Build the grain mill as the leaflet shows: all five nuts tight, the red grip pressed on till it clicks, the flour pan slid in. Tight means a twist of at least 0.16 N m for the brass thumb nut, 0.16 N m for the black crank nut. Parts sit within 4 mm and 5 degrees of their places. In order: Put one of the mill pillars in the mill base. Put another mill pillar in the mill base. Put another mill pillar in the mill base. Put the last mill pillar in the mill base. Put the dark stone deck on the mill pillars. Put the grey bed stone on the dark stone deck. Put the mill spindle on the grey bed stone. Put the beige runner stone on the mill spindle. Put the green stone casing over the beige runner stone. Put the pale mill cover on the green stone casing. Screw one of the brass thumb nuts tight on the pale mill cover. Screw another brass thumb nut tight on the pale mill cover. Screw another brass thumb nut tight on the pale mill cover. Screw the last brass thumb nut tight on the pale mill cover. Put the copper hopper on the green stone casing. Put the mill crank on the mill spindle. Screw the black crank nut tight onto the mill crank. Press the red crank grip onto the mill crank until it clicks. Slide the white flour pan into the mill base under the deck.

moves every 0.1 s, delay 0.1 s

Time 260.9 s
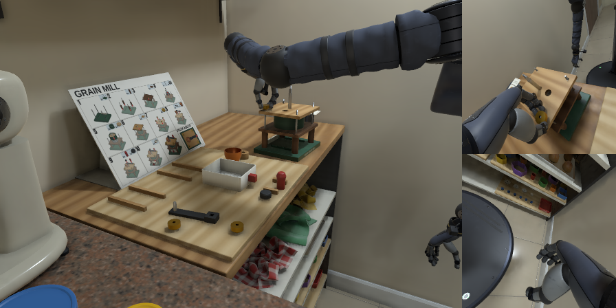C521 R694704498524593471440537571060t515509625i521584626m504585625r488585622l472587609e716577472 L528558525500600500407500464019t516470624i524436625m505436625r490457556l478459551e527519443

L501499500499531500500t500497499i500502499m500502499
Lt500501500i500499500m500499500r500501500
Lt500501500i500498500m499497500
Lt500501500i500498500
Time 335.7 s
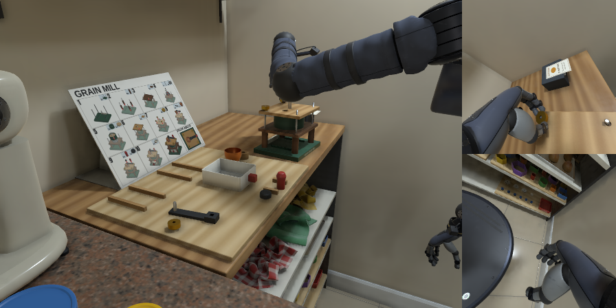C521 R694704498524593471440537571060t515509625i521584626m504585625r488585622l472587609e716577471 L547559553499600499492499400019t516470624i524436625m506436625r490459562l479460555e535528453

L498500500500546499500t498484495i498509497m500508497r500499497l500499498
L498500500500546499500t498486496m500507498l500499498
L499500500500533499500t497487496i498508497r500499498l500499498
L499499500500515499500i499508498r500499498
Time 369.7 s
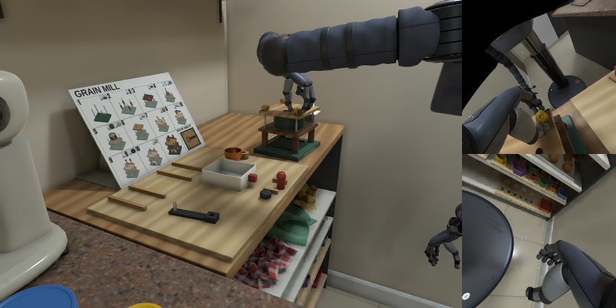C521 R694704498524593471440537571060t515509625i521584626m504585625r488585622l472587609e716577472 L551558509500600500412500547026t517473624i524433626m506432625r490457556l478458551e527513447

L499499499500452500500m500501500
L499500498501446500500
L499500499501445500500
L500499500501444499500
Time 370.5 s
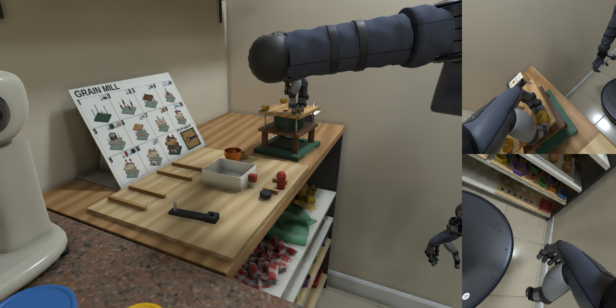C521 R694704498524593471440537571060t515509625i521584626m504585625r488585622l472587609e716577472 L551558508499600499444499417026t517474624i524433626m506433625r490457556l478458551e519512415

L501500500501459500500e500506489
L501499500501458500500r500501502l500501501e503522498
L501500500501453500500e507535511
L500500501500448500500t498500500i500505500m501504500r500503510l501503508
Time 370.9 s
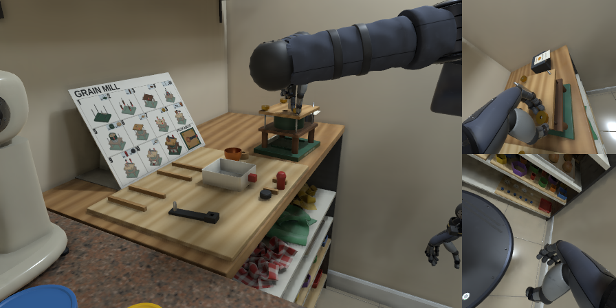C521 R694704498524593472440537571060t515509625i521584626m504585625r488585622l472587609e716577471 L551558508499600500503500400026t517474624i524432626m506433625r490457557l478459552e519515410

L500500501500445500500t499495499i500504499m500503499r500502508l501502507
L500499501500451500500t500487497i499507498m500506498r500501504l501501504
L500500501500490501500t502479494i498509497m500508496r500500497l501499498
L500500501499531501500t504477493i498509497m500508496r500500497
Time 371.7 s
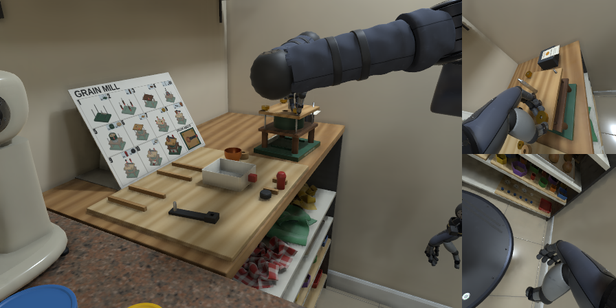C521 R694704498524593472440537571060t515509625i521584626m504585625r488585622l472587609e716577471 L551558508499600500511500401019t516470624i523435625m506437624r490459561l479460555e520519412

L499500501500544499500t501480493r500499497l500499498
L499500501500544499500t501481494i498510497m499507498
L500500501500544500500m499506498r500499498
L500500501500548500500t500483495i499509497l500499499
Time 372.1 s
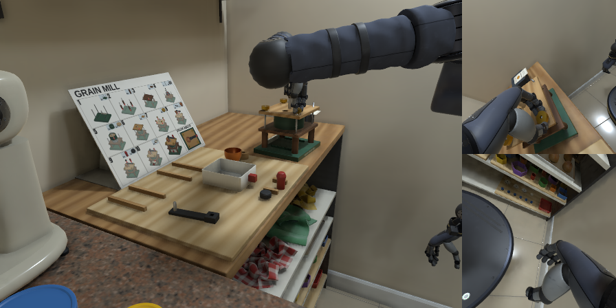C521 R694704498524593471440537571060t515509625i521584626m504585625r488585622l472587609e716577472 L551558508499600500440499420019t517471624i524436625m506438624r490459557l478459552e519514413

L499500501499553500500m500505498r500499499
L499500501499555500500t499484495r499499499l500499499
L500500500499555500500t499485495e512498550
L500500500499556500500
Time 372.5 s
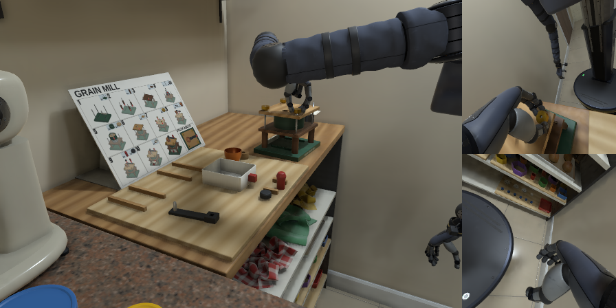C521 R694704498524593471440537571060t515509625i521584626m504585625r488585622l472587609e716577472 L551558508500600501401500485019t517470624i525435625m506437624r490457556l478458551e521517428

L500500500499555501500t499487496i498508498m500505498e517490549
L500500500499537501500t500495499i499503499m500502499e511486531
L499500500499515501500t501500500i500499500m500499500
Lt500502500i500498500m500498500
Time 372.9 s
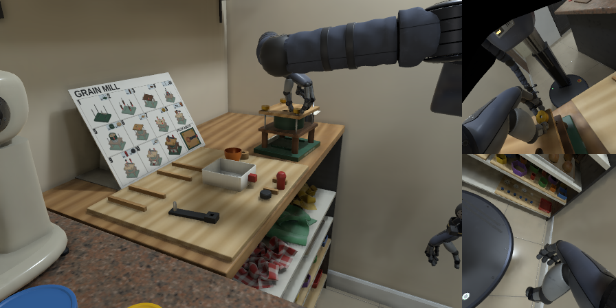C521 R694704498524593471440537571060t515509625i521584626m504585625r488585622l472587609e716577471 L551558509500600501412500547020t516471624i524434625m506437624r489457556l478458551e527513446

Lt500502500i500498500m500498500
Li500499500
L500500500499498500500
L500500500500481500500
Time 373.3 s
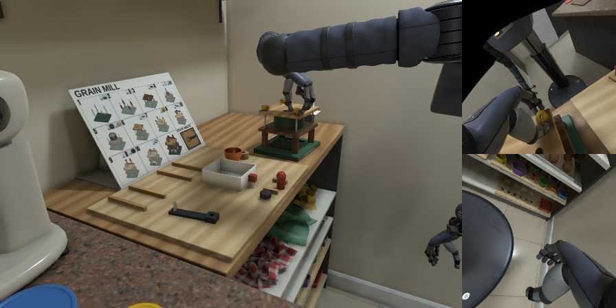C521 R694704498524593471440537571060t515509625i521584626m504585625r488585622l472587609e716577471 L551558509500600500412499548024t517473624i524432625m506434625r489457556l478458551e527512447

L500500499500460500500
L499500498500448500500t499501500m500499500r500501502l500501501
L499500498501445500500r501503503l501503503e485503451
L500499499501444500500r501503503
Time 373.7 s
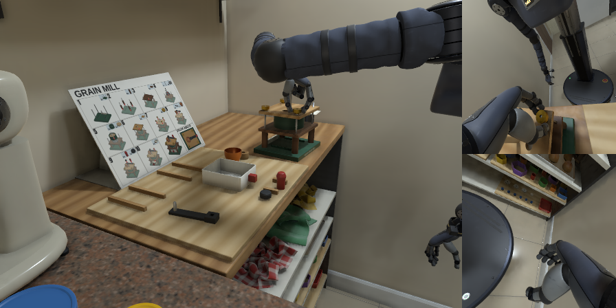C521 R694704498524593471440537571060t515509625i521584626m504585625r488585622l472587609e716577471 L551558509499600499400499500025t517473624i524432625m506434625r490458556l478458551e523515435

L501499500501444500500r500501503e491495453
L501499501501449499500l500500501
L501500500502454499500m500499500r500500502l500500502
L501500500502457500500i499500500r500500502l500499504
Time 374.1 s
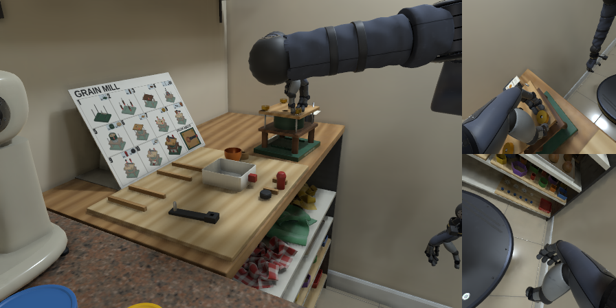C521 R694704498524593471440537571060t515509625i521584626m504585625r488585622l472587609e716577472 L551558508499600499437499423026t516474624i524432625m506433625r490460560l478461554e519513416

L501499500501458500500r500500502l501500504
L501499500501459499500m501500501r500500502l500499503e501509494
L501500500500457500500r500500502l500500502e504528503
L500501500500452500500t499500500r500500502l500500501
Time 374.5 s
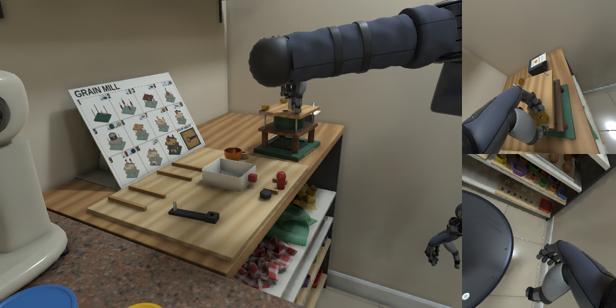C521 R694704498524593472440537571060t515509625i521584626m504585625r488585622l472587609e716577471 L551558508500600500494500400027t515474624i523432625m506432625r490460563l478461558e519513410

L500500501500447500500i500505500m500505500r500500503
L500500501500445500500l501500501
L501500501500465501500i500502500m500501500
L501500501499508501500t501494499i500500499m500501499l501500500
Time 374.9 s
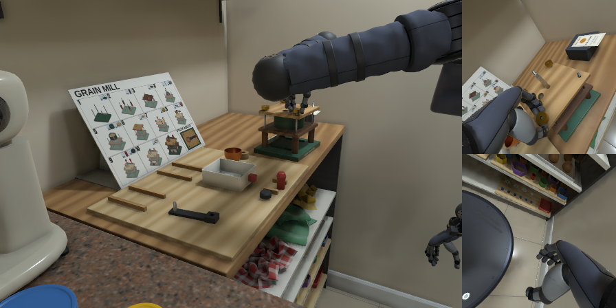C521 R694704498524593471440537571060t515509625i521584626m504585625r488585622l472587609e716577471 L551558508500600501564500423024t514475624i523436625m507436625r490460566l479461559e521522421

L500501499499541500500t502485497i499503499m499504498r500500498l500500497
L498500498500550500500t502481495i499506498m499507497r500500497
L497500499500549500500t500481494i499506498m499508496l501500497e495485475
L497500501500547500500t499481494i499508497m500510496r500500497l501499497
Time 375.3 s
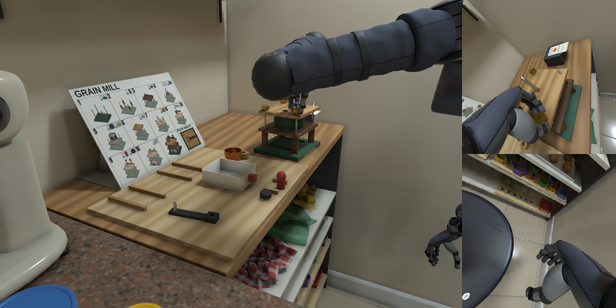C521 R694704498524593472440537571060t515509625i521584626m504585625r488585622l472587609e716577471 L552558508500600500524500403021t517471624i523436625m506436625r490460564l479461557e520520414

L497499501500545500500t498481494i499509497r500500497
L497499501500545500500t497481494l500500498
L497499501500546499500r500500497l500500498
L497499502500548499500
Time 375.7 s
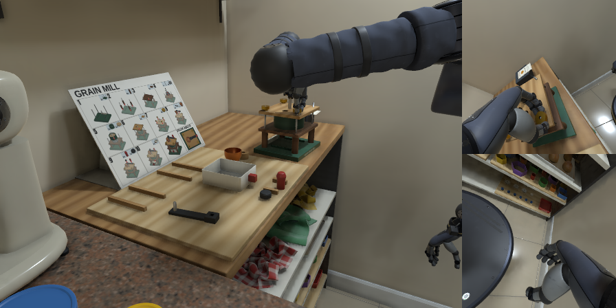C521 R694704498524593471440537571060t515509625i521584626m504585625r488585622l472587609e716577471 L552558508499600499450499413019t518471624i524437624m506436625r490460561l479460554e519517411

L498500502500551500500
L498500502500555500500t496481494r500499498l500499498
L498499502500556499500e510497549
L499499502500556499500e512490551
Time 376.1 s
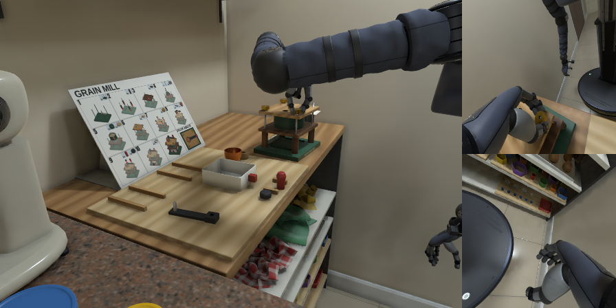C521 R694704498524593472440537571060t515509625i521584626m504585625r488585622l472587609e716577471 L551558508499600500404499473019t517470624i524436624m506436625r490460558l479459552e521519425

L499499503500556500500t497482494r499499499l500499499
L500499503499550500500e515485542
L501499503499529499500
Lm500511495r500498499
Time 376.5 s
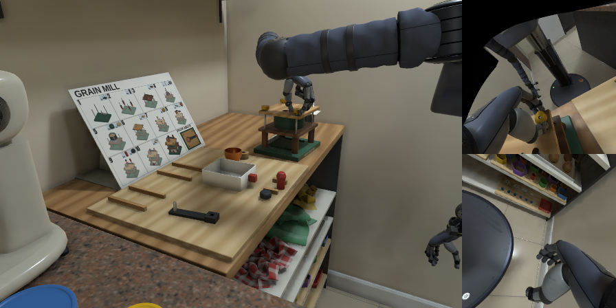C521 R694704498524593471440537571060t515509625i521584626m504585625r488585622l472587609e716577471 L551558508499600500411499545019t516470624i524436624m506435625r490459557l478458551e527514444

hold
L501499502
L501499502500501500500t499489496i499505498m499508497
Lt500497500i500501500m500502500r500501500
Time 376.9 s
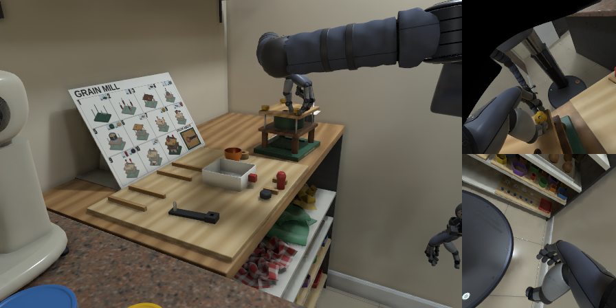C521 R694704498524593472440537571060t515509625i521584626m504585625r488585622l472587609e716577471 L551558508499600500412500547019t515470624i524437624m507435625r490457556l478458551e527513446

Lt500501500i500499500m500499500
Lt500502500i500498500m500498500
hold
hold
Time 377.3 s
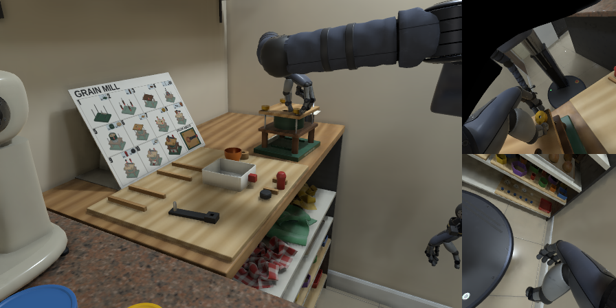C521 R694704498524593471440537571060t515509625i521584626m504585625r488585622l472587609e716577471 L551558508499600500412499548024t516472624i524434625m507433625r490458556l478458551e527513447

L501500501500493500500
L500500500501473500500
L499500499501454500500e484504460
L499500498501446499500
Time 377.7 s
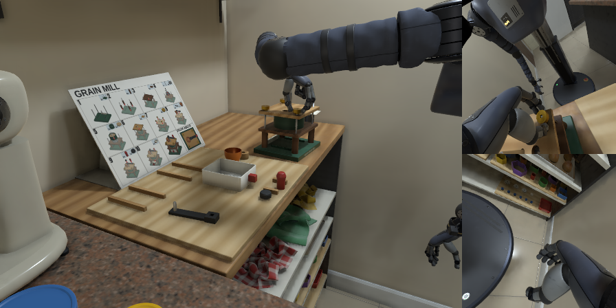C521 R694704498524593471440537571060t515509625i521584626m504585625r488585622l472587609e716577471 L551558509499600500403499523025t515473624i524433625m507433625r490458556l478458551e526514443

L500500499501444499500
L500500500501444499500
L500499501501446500500i499502500e492493457
L501499500501450500500
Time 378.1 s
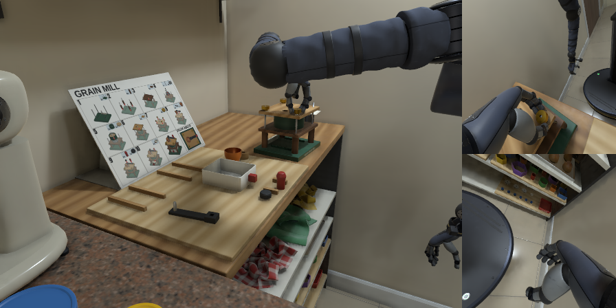C521 R694704498524593471440537571060t515509625i521584626m504585625r488585622l472587609e716577471 L551558508499600499417499444025t515473624i524433625m507433625r490458556l478458551e520516423

L500499500501454499500
L500500500501456499500
L501500500501457500500t501499500e501507491
L502500500501457500500e504522500
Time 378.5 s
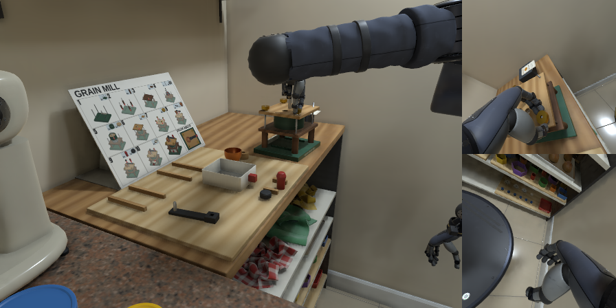C521 R694704498524593471440537571060t515509625i521584626m504585625r488585622l472587609e716577471 L551558508499600499472499404025t515474624i523434625m507433625r490458556l478458551e518512411

L500500500500453500500i500501499e506530511
L499500501500448500500t500501500i501498500m500504500r500502510l501503509
L500500501500446500500t500496499i501500500m500502499l501503508
L500499501500453501500t501487497i500504500m499505498r500500506l500501505
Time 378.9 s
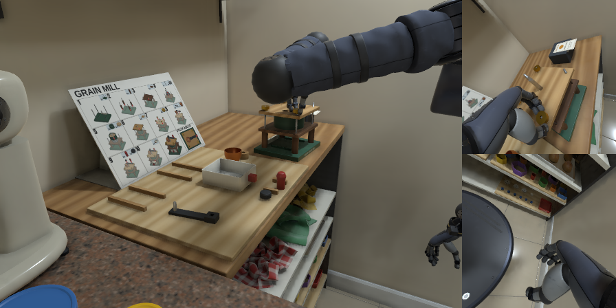C521 R694704498524593472440537571060t515509625i521584626m504585625r488585622l472587609e716577471 L551558508500600500543500410025t515474624i524434624m507434625r490460561l479460555e521522415

L501500501500490501500t502478494i499509498m499507497r500499498l500499498
L500501501499531501500t502478493i498509498m499508497r500500497
L499500500499550500500t504478493i499507498m500508497r500500497
L498500500500554500500m500509497r500500497l501499498e493476471
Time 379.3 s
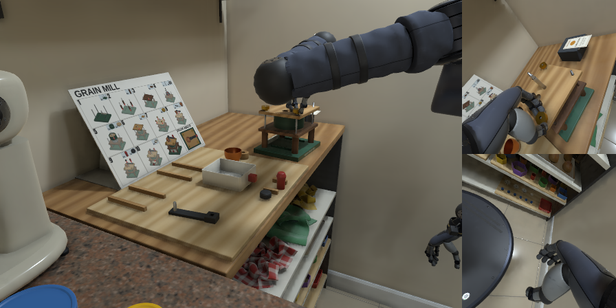C521 R694704498524593471440537571060t515509625i521584626m504585625r488585622l472587609e716577471 L552558508499600500540500408019t515470624i523437624m505436624r490460562l479460556e521524418

L499500501500550500500t501480494i499508498l501499498e493469482
L499500501500545500500r500500497l500499498
L499500501500544499500t499480493r500499497l500500498e499492504
L499500501500544499500
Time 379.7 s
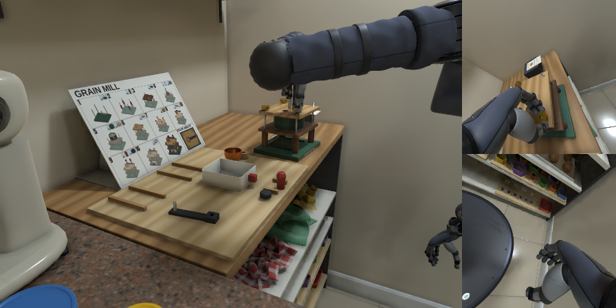C521 R694704498524593471440537571060t515509625i521584626m504585625r488585622l472587609e716577471 L551558508499600499470499405019t517470624i524437625m505436624r490459559l479459553e519515410

L499500501500545499500t498481493l500499498
L499500501500549500500t498481494m501508497r499499499
L500501501500553500500
L500500501500556499500t497482494r499499499
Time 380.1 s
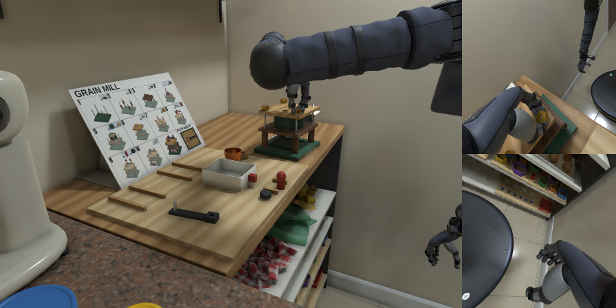C521 R694704498524593472440537571060t515509625i521584626m504585625r488585622l472587609e716577471 L551558508499600500416499446019t517470624i524436625m506436624r490458557l478458551e520516418

L500500501499557499500e512496551
L500500501499556500500t498483495i499508498r500499499
L500500501499555500500t499486495i499506498m499508497e517489548
L500500501499538500500t500494498i499503499m500503499
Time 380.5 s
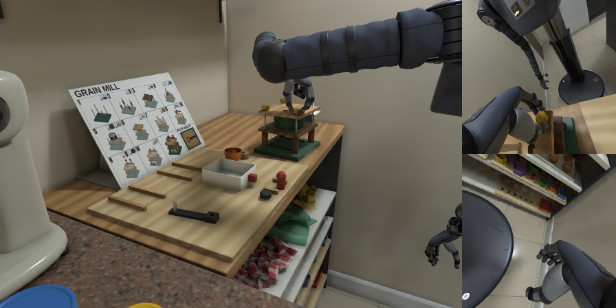C521 R694704498524593471440537571060t515509625i521584626m504585625r488585622l472587609e716577471 L551558508499600500403499526019t515470624i524437625m507435624r490457556l478458551e524515439

L500500501500516500500t501500500i500499500m500499500r500501500
Lt500502500i500498500m501498500
L499500500500499500500t499502500i500498500m500498500
L500500501500482500500m500499500e494500487
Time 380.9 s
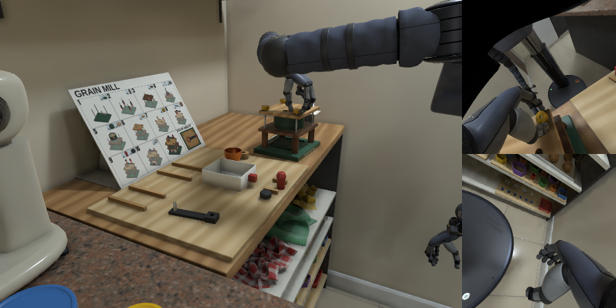C521 R694704498524593471440537571060t515509625i521584626m504585625r488585622l472587609e716577471 L551558508499600500412499548023t516472624i524434625m507433625r490458556l478458551e527513446

L500500501500460500500
L500500499501448499500e483503455
L499500498501445499500m500501500
L499499498501444499500
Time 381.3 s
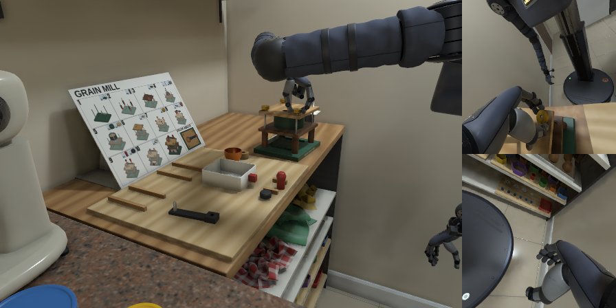C521 R694704498524593471440537571060t515509625i521584626m504585625r488585622l472587609e716577472 L551558509499600500400499490025t515473624i524433625m506433625r490458556l478458551e523514435

L500499500501444500500
L501499501501449500500e494492462
L501500500501454499500
L500499500502457499500r500500501l500501501
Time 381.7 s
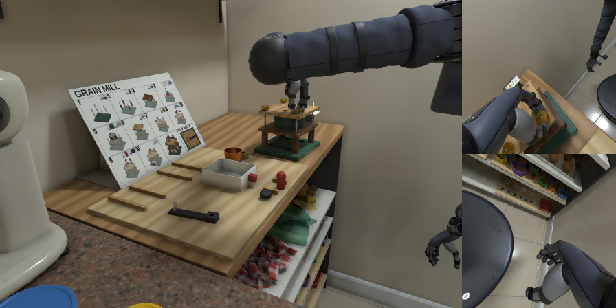C521 R694704498524593471440537571060t515509625i521584626m504585625r488585622l472587609e716577472 L551558508499600499437498422025t515473624i524433625m506433625r490458556l478458551e519513416

L501499500501459500500t501500500
L501500500501459500500r500500501e502511497
L501500501500456500500r500500501e504528504
L500500501500451499500e506530516
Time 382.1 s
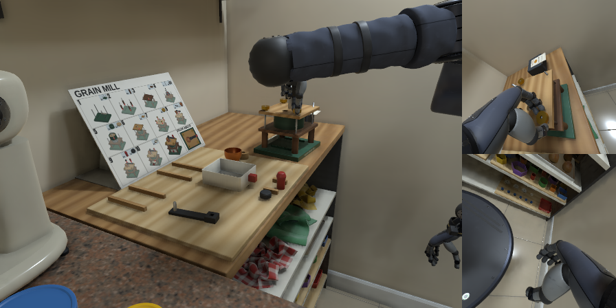C521 R694704498524593472440537571060t515509625i521584626m504585625r488585622l472587609e716577471 L551558508499600500494500400025t515474624i524433625m506434625r490458557l478459552e519513410

L500500501501448500500t499500500i500499500m500499500r500501509l501502508
L500500501500446501500t500494499i499502500m500502500r500501508l501502507
L500500501500465501500t501487497i499506499m500505498r500500504l501501503
L500500501499508501500t502479494i498510498m499509497r500500497l501499498
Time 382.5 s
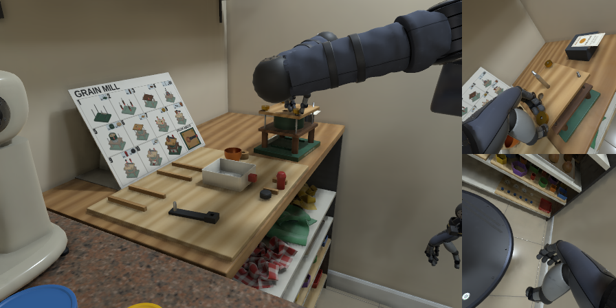C521 R694704498524593471440537571060t515509625i521584626m504585625r488585622l472587609e716577471 L551558508500600501563501423025t514474624i524434625m506434625r490460565l479461558e521523421

L500501500499540500500t503478493i499508497m499508497r500500497
L498500499499550500500t503478493i499508497m500508497r500500497l501500498e493485466
L498500500500550500500r500500497l500500498e494480474
L499500501500547500500t500481494i499511497l500500498
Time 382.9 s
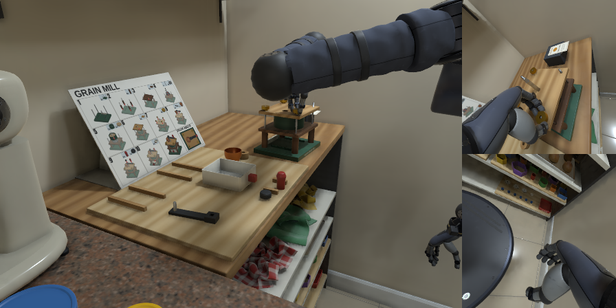C521 R694704498524593472440537571060t515509625i521584626m504585625r488585622l472587609e716577471 L551558508499600500515500401019t517470623i524435625m506437624r490459561l479460555e520520414

L499500501500545500500t499481494r500499497l500500498
L499500501500545499500i498510497r500499497l500499498
L499500501500546499500
L499500501500548500500
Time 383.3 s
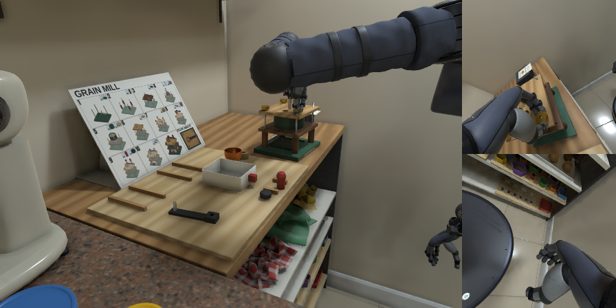C521 R694704498524593471440537571060t515509625i521584626m504585625r488585622l472587609e716577471 L551558508499600500450499413019t516470624i524436625m506437624r490459558l479460553e519516411

L499500501500551500500r500499499l500499499
L499500501499555499500
L499500501499556499500t498481494l500499499e510498550
L499500501499556500500r499499499e512490550
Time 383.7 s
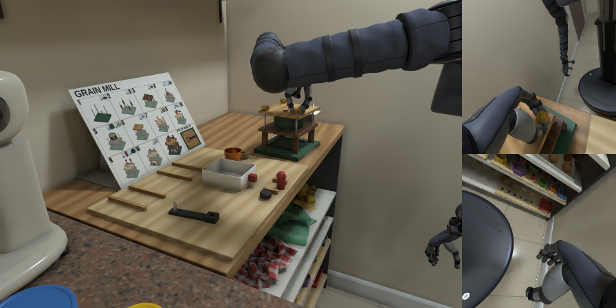C521 R694704498524593472440537571060t515509625i521584626m504585625r488585622l472587609e716577471 L551558508499600500404499473019t516470624i523436625m506437624r490458557l478458551e521519425

L500500501500556500500
L500500501499550500500e515486541
L500499501499529500500
hold
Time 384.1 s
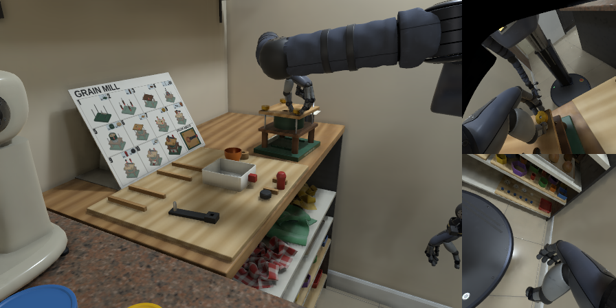C521 R694704498524593471440537571060t515509625i521584626m504585625r488585622l472587609e716577471 L551558508499600500411499545019t515470624i523435625m506436624r490457556l478458551e527514445

hold
Lt499483494i499509497m500508497
L500500501t500492498i500504499m500504499
Lt501500500i500499500m500500499
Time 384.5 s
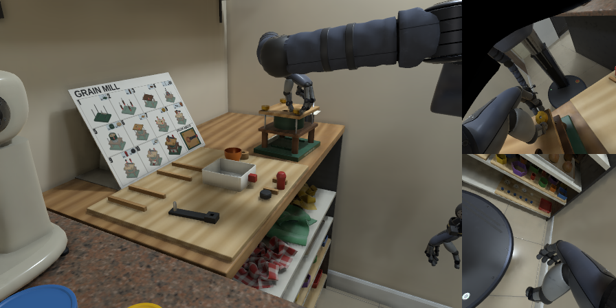C521 R694704498524593471440537571060t515509625i521584626m504585625r488585622l472587609e716577471 L551558508499600500412499548019t514470624i524436625m506436624r490457556l478458551e527513447

Lt500502500i499498500m500498500
hold
L500500500500484500500
L500500500500461500500
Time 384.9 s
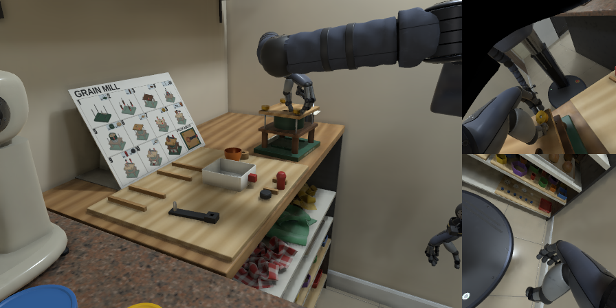C521 R694704498524593471440537571060t515509625i521584626m504585625r488585622l472587609e716577471 L551558509499600500411499545024t515472624i523433625m506434624r490457556l478458551e527513447

L499500499501448500500m500501500e483504454
L499500498501445499500
L500500499501445499500i501501500
L500500500501445500500
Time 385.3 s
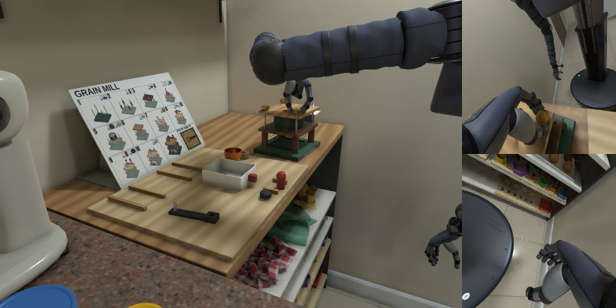C521 R694704498524593472440537571060t515509625i521584626m504585625r488585622l472587609e716577471 L551558508499600500402499482024t514472624i523432625m506434624r490457556l478458551e522515430

L500499500501447499500e493491457
L501499499501452499500i500501500
L501499499501455500500t501499500
L501500500501457500500i499501500e500501487
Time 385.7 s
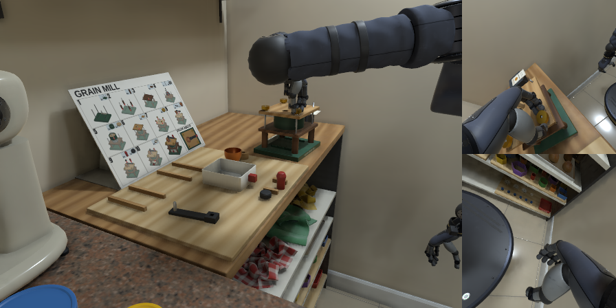C521 R694704498524593471440537571060t515509625i521584626m504585625r488585622l472587609e716577471 L551558508499600499443499418024t514473624i524433625m506435624r490457556l478458551e519512413

L501500501501458500500e502515495
L501500501501455500500e506531506
L501500500501450500500i500501500
L500500501500447500500t501499500i500499500m500498501r501503510l501503509
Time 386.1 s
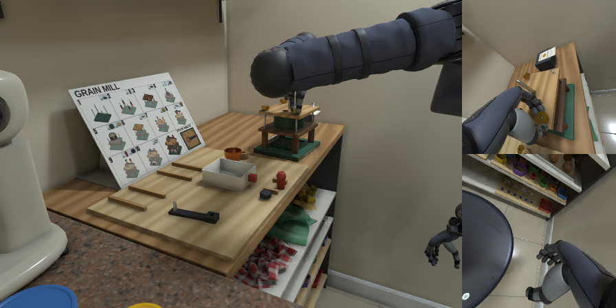C521 R694704498524593472440537571060t515509625i521584626m504585625r488585622l472587609e716577471 L551558508499600500504500400024t514473624i523434625m506435624r490457556l478458551e520518411

L500500501500445500500t501491498i500503499m500502499r501502509l501503507
L501500501500469500500t502483495i499507498m499506498r500501504l501501504
L501500501499513501500t504477493i499510498m499509497r500500497l500500498
L499500500499543501500i499507498r500500497l501500497
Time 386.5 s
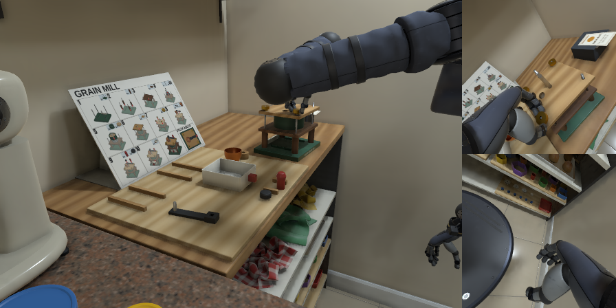C521 R694704498524593471440537571060t515509625i521584626m504585625r488585622l472587609e716577471 L552558508500600500563500422020t513472624i523437624m506437623r490459563l479460557e522524423

L499500500499553500500t504478493i499508498m500506498r500500497l500500498e493484467
L499500501500552500500t502479493r500500497l501499498e493474476
L500500502500548500500i499510497m500507498l500499498e494473487
L500500501500544499500t500480494r500499497l500499498
